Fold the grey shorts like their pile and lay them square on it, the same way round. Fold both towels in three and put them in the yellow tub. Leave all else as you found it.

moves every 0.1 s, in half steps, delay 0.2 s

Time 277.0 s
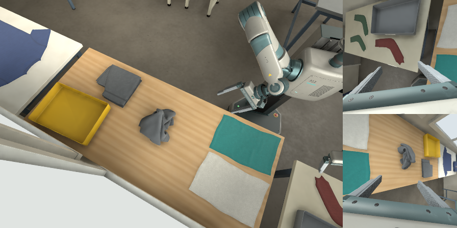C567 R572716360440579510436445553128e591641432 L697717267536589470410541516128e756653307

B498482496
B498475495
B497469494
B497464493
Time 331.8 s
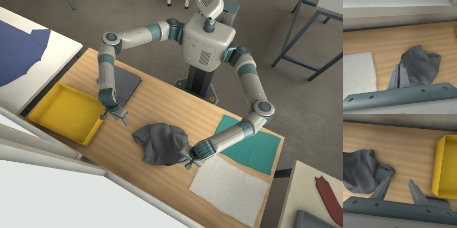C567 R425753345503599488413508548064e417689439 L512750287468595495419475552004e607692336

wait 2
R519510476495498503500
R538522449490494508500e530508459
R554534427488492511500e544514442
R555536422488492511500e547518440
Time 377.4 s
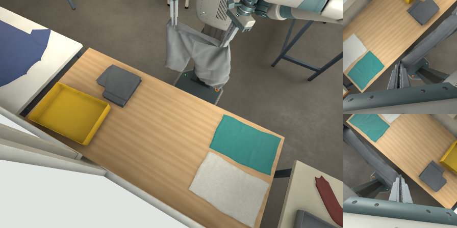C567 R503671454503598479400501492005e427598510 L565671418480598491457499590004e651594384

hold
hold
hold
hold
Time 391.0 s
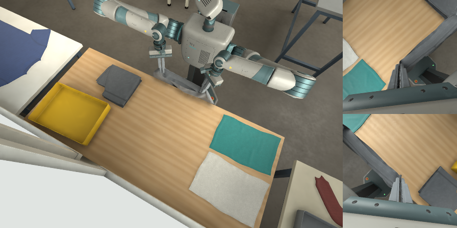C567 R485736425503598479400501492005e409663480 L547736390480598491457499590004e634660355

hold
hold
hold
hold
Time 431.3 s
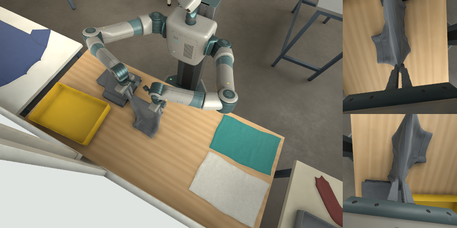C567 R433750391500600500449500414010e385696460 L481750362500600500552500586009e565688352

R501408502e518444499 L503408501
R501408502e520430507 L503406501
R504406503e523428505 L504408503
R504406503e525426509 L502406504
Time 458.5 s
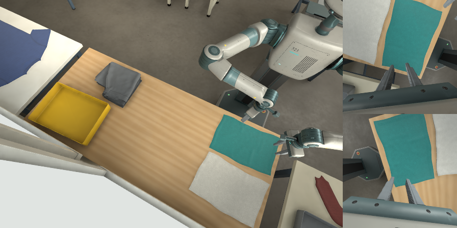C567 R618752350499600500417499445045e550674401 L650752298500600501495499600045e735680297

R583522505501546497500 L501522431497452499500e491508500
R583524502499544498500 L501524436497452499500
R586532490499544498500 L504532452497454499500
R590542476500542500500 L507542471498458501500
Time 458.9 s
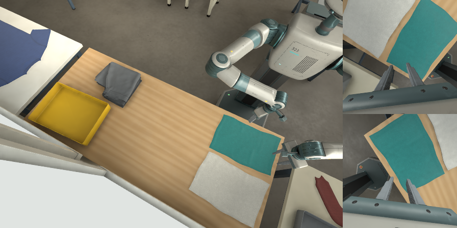C567 R631756350500600500406500466045e558676391 L650756287500600500470500596046e734682296

R591548466500542500500 L510548485498460501500
R594552463500542500500 L510552490498460501500
R594552463499542498500e585536438 L511550492500460500500
R594552463499542498500e587538441 L510550492500460500500e503528501
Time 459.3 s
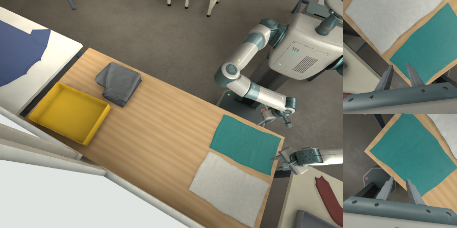C567 R648765343499600501400499494045e571681378 L651765282500600500445500584046e734687296

R592550464499542498500 L511550494500460500500
R592550464497542499500 L510550492498460501500
R592552464497542499500 L511552494498460501500
R593552461497540499500 L510552492498460501500
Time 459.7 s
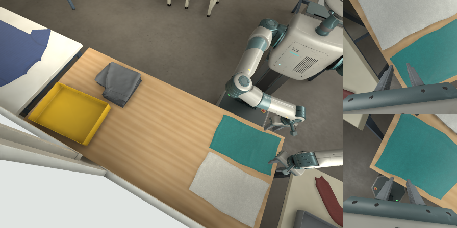C567 R662773337500600501401500516045e586688368 L653773281500600500429500570046e735691296

R594550463500540500500 L510550492500458500500
R587548466500538500500 L510548492500462500500
R560534476497528499500 L505532497500472500500
L503516501
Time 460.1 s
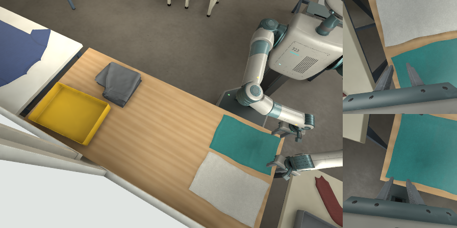C567 R680783329499600501409499542045e602696361 L655784279500600500413500549046e736697297

hold
R499498503
R499498503
R501498502500500500500
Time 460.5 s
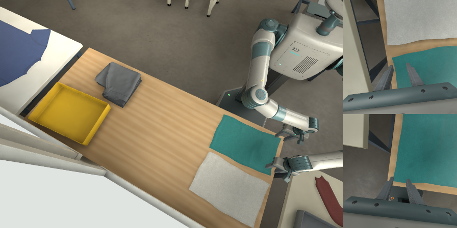C567 R682785328500600500411500545045e605698360 L655785279500600500411500545046e736698297

hold
R499506503 L498506501
R498522501e503512501 L498520501
R498536501e507522501 L498534501
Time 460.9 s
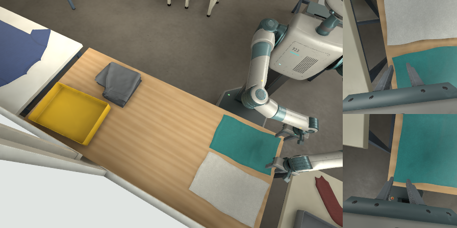C567 R682785328500600500411500546045e606699360 L655785279500600500411500545046e736698297

R499544498e505524502 L500544500
R499546498 L500546500e489524504
R500546500 L500546500e484526504
R501536502 L499534498e486518503
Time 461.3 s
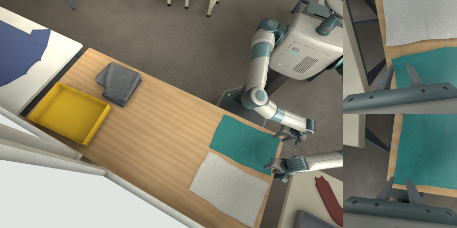C567 R682793327500600500411500546045e607702360 L655793278500600500411500546046e735702297

R499522503 L499520503
L499506503
hold
hold
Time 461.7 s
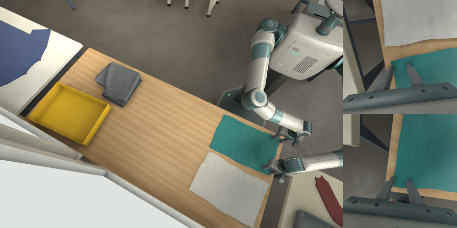C567 R682796327500600500411500546045e608705361 L655796278500600500411500545046e734704298

R495506503500500500490 L496504502500500500490
R491506505500500500490 L493502504500500500490
R488506507500500500490 L490502508500500500490
R486506508500500500490 L489502508500500500490
R487506509500500500490 L489502508500500500490
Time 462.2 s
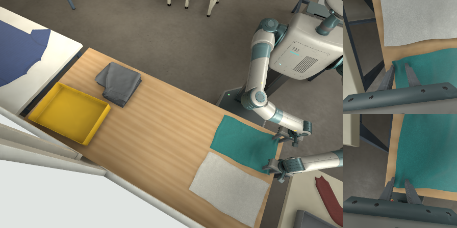C567 R681796327500600500411500546035e607705361 L654796278500600500411500545027e733704298

R487506509500500500490 L489502508500500500490
R487506509500500500490 L489502508500500500492
R486506508500500500492 L488502507500500500492
R486506508500500500492 L488502507500500500495
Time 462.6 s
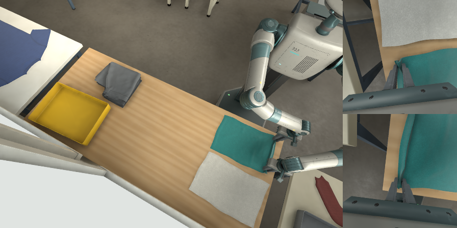C567 R679796328500600500411500545015e605704361 L652796279500600500411500545010e732704298

R486506508 L488502507500500500495
hold
R492506507
hold
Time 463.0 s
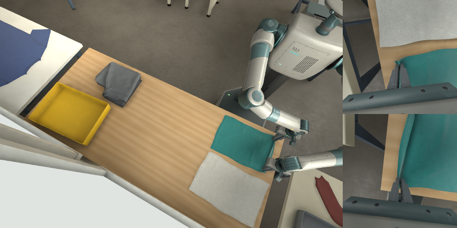C567 R678796329500600500411500545007e603704362 L651796280500600500411500545005e730705298

hold
hold
R492484507 L494482506
R489462508 L490462508
R486442508 L489444508
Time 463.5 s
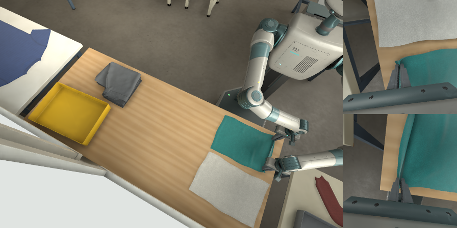C567 R677796329500600500411500545006e603704362 L650796280500600500411500545005e730704298

R487434509 L487438509499500498490
R480438513498500496500 L480442513498500496500
R471446518497500495500 L470450516496500493500
R460454522498500492500 L463458520496500493500e445472503
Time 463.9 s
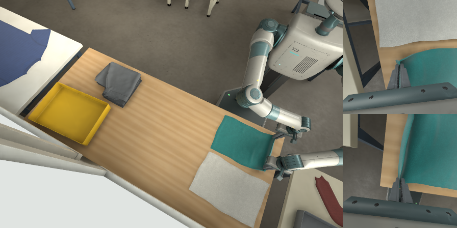C567 R675786330500600499411500545006e599698363 L648787281500600500411500545005e729700297

R455458522497500490500 L460460522495500491500
R453466526496500489500e423482535 L458466523493500488500
R449474528494500485500 L454474525492500486500
R446480530493500483500 L449482528493500483500
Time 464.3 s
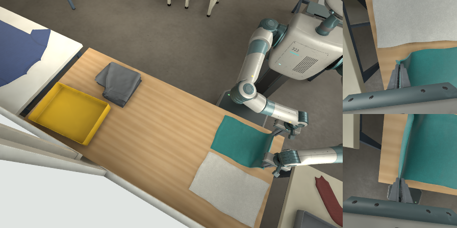C567 R668779334505600497411506545006e587694367 L642780284505600497411506545005e721695298

R443484529492500481500 L447486529492500481500
R443494529490500482500 L449494528489500481500
R446504530489500481500 L451502527489500479500
R448512530490500478500 L453510526489500479500
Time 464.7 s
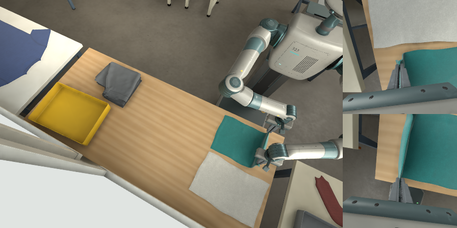C567 R657776339517598491413519545006e572695377 L632778289517598492413519545005e706693302

R449514528490500478500 L453514523488500477500
R454522525490500478500 L457520521488500477500
R458532523490500478500e432542585 L463528520487500475500
R461540521489500476500 L465534519488502477500
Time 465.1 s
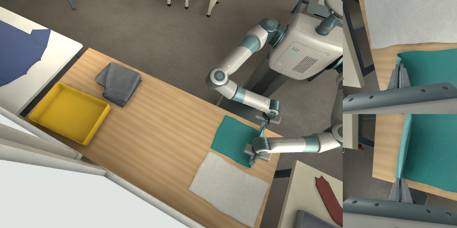C567 R649779344529594485416533543006e557701392 L624781293530594485416533543005e688695310

R465540519489500476500 L468538517488502477500
R473540517490500478500 L474534514487502480500
R480538513490500482500 L482534512489500483500
R484538509491500484500 L489532508490500485500
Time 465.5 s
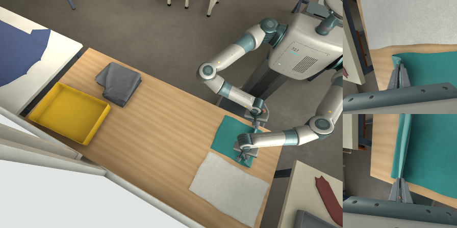C567 R643787347542588479421547540006e547709407 L618787296542588479421547540005e672701322

R488536507492502486500 L492532507492500486500
R491526505 L496520505
R497512504497500495500
hold
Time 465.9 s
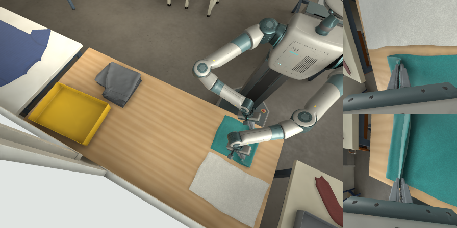C567 R640792348548584475425554539006e544715416 L616792297548584476425554538005e663708333

R504500500500500500500
hold
L504498503499500498500
L502498504
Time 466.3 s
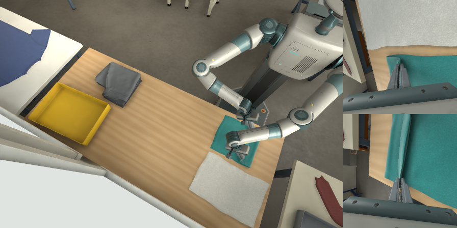C567 R640793348549584475425554538006e544716417 L616792297548584475425554538005e663708333

hold
hold
hold
hold
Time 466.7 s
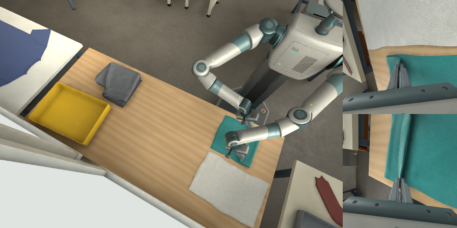C567 R640793348548584475425554538006e544716417 L616792297549584475426555538005e662708334

L506498499
R505498502 L509498500
hold
hold
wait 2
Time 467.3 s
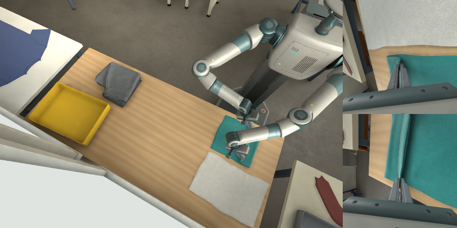C567 R641792348548584475425554538006e544716417 L617793297549584475426555538005e663708333

R503498501500500500520 L503498501500500500521
L503496501
R503496501
hold
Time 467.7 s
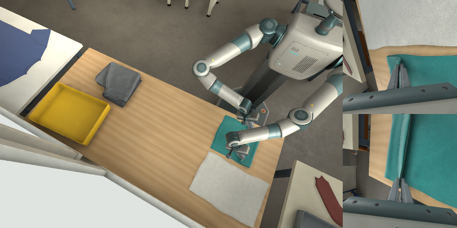C567 R641792348549584475425554538026e544716417 L617792297549584475426555538026e663708333

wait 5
L504496503
hold
hold
L504498503
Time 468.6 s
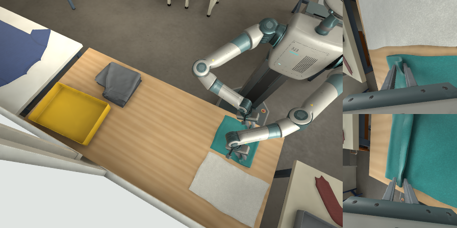C567 R641792348549584475425554538026e544716417 L617792297549584475426555538026e663708333

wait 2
R489484508503500505506 L489482508503500505506
R474468514503500510513 L476466515505500509513
R463452520505500513500 L466452521505500513500e492464498
R460450522505500513500e483442507 L462450523506500515500
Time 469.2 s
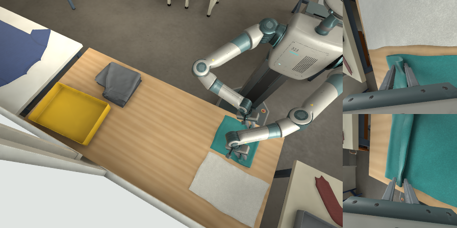C567 R639790349547585476424552539039e543714417 L615790298547585476424553539039e662707333

R453456523506500519500 L452454524504500520500
R446462523507500526500 L443460524505502527500
R441468525506502531500 L436466528506502531500
R439468526505502534500 L435466526507502533500
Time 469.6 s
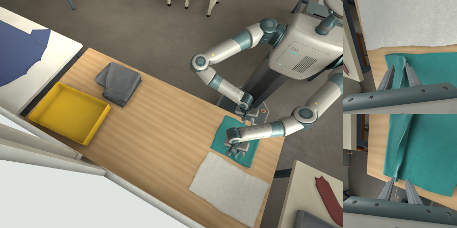C567 R630783353537590479419543541039e540704418 L606783302538590479419543540039e663700331

R439468526505502534500 L433466527505502534500
R435470526505502534504 L429470529505502534504
R428494530508502535500 L421492534506504536500
R416520534508504535503e497478504 L411520537508504535503e486518517
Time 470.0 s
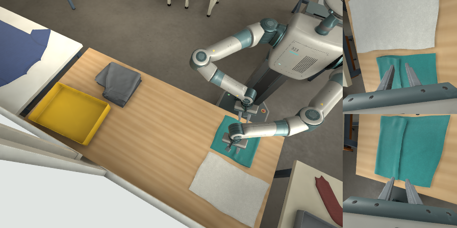C567 R620777357519596481413526543043e539695418 L594777307519596481413526543043e665696328

R412540539510504535500 L402540542508504536500
R413542536509504534500 L404544541509504534500
R440530528506504524500 L432530530506504524500
L467514515
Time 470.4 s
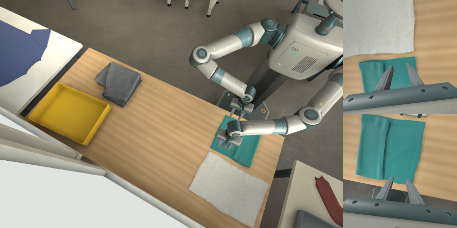C567 R605782364499599486411506546046e539693420 L578782314499599486411506546046e663699331

R494502506
L504498503499500503500
hold
hold
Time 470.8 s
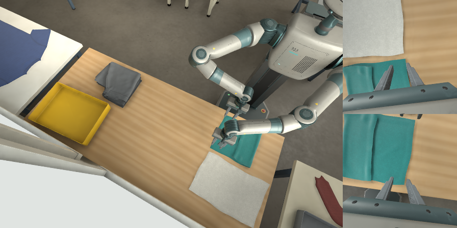C567 R601784366494599488412500547046e538693420 L574784316494599488411500546046e662701333

hold
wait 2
R504514500 L504514503
R507530501 L504530503
R508544502 L506544503
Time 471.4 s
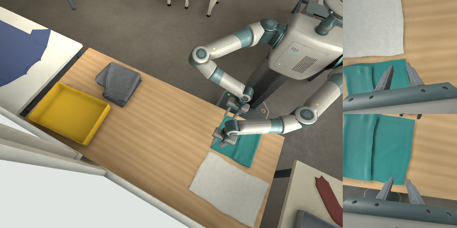C567 R601784366494599488412500547046e538693420 L574784316494599488411500546046e662702332

R505546502 L505544502
R506546503 L506544503
R505542502e509522491 L506542503
R505528502e506518494 L506528503
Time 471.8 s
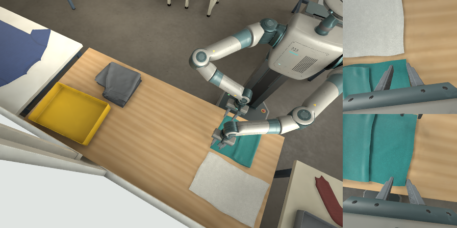C567 R601793366494599488412500547046e539699419 L574793316494599488411500546046e662707334

Re504506495 L505514502
hold
R503504501
hold
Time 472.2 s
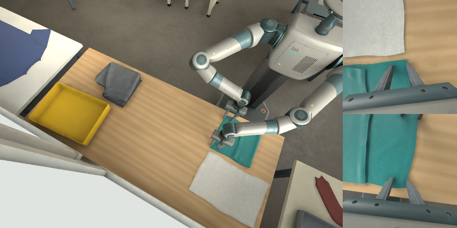C567 R602796366494599488412500547046e540701418 L574796316494599488411500546046e661709335

R503504501500500500490 L504502500500500500490
R506504499 L506502499
R511504499500500500490 L511502499500500500490
R512504498500500500492 L514500497500500500491
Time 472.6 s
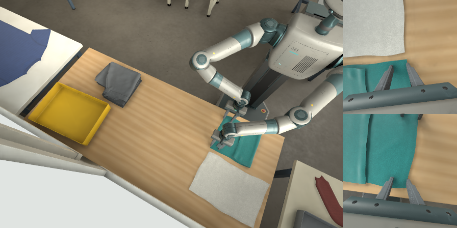C567 R602796366494599487412500547036e540701418 L574796316494599488412500547036e661709335

R514504497501500502490 L515500494500500500490
R513504495501500502490 L515502494500500500490
R513504495500500500490 L515502494500500500490
R511504496500500500491 L515502494500500500493
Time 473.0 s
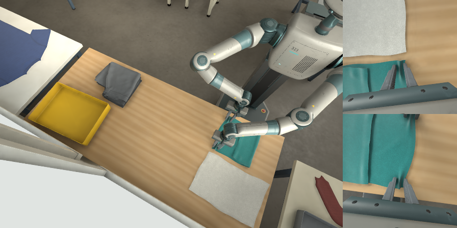C567 R604796365493599488412500547018e541701416 L576796315494599487412500547017e663709333

R512504498500500500492 L515500494500500500492
R514504497 L515502494500500500495
R514504497 L515502494
hold
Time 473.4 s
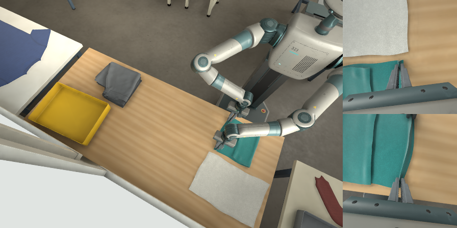C567 R606796364493599487412500547008e542702414 L578796314493599488412500547005e665709331

hold
hold
R503504501 L506500499500498500490
Le495496503
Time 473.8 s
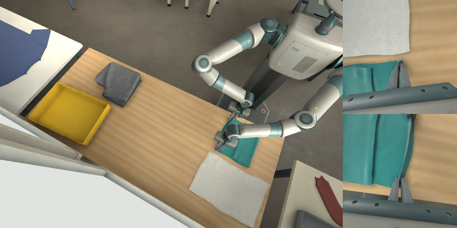C567 R606796363493599487412500547008e543702413 L579796314493599488412500547005e666709330

hold
hold
hold
R509484500 L510480497
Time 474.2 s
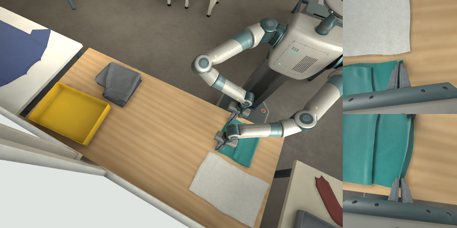C567 R606796363493599488412500547008e543702413 L579796314494599488411500546004e666708330

R512464498 L515458494
R518444495 L519440492
R519438494500500500495 L522434495500502500500
R526442490502500504500e514460467 L527440492502502504500
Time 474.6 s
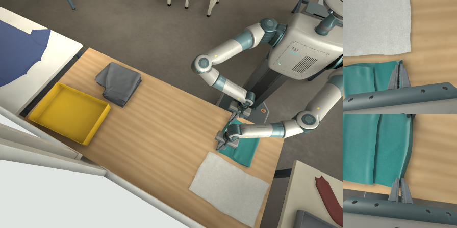C567 R608792363493599488412500547007e543700412 L580791313493599487411500546004e668705327

R534452486504502507500 L534448488503502505500
R539456483505502509500 L542454481505500509500
R542462481506502511500 L546458480508502510500e563474452
R543468479507502512500 L549466478508502511500e572486452
